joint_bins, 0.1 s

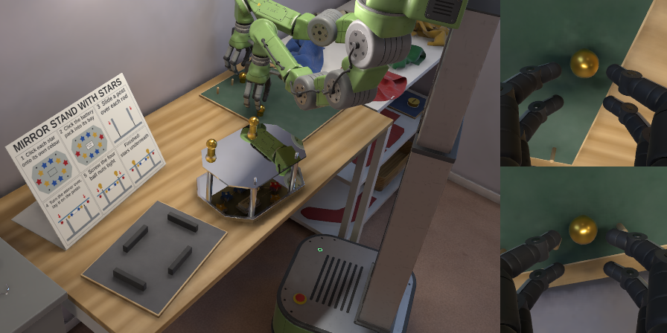R joints 13 18 42 35 141 116 67, 590 -314 61, 0 0 -100, 48 88 0, 42, tips 18 -29 147, 18 29 147, -18 29 146, -18 -29 147. L joints -42 21 23 58 135 127 86, 462 -140 60, 0 0 -100, 0 100 0, 42, tips 18 29 146, 18 -29 147, -18 -29 146, -18 29 147. Torso joints 715. Base. Camera -46 1475 1172, 23 -74 -64, -93 -36 8

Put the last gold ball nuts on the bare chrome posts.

128 129 124 129 131 123 131 85 128 128 128 128 128 128 128 128 128 128 128 128 128 129 125 127 131 123 131 85 128 128 128 128 128 128 128 128 128 128 128 128 128 128 128 128
